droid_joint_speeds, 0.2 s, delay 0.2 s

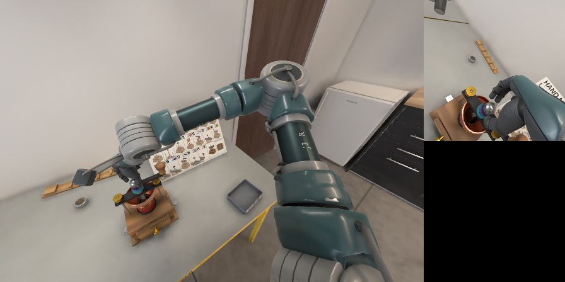R joints 119 38 -109 122 -106 59 -113, 484 -1 225, 1 0 -100, 91 41 1, 35, tips 14 22 124, 24 72 125, 6 72 125, -10 41 66, -21 39 60. Torso joints 612. Base. Camera 125 -51 587, 66 -44 -61, -56 -83 0

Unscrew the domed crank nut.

[0.07, -0.44, -0.02, 0.00, -0.13, 0.85, 1.63, 0.62, 0.000, 0.000, 0.000, 0.000, 0.000, 0.000, 0.000, 0.000, 0.000, 0.000, 0.000, 0.000, 0.000, 0.000, 0.000, 0.000, 0.000, 0.000, 0.00]
